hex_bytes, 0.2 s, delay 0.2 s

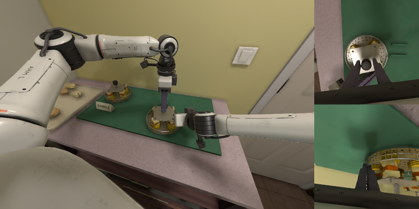R 123 402 397, -7 65 76, -100 0 -9, 3. L 33 326 389, 0 100 0, 10 0 100, 40. Base. Head 32 39. Camera 431, 0 63 78, 100 0 0

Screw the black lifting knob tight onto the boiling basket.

800800800800800800FF67FB803801806800839DDD800800800800800
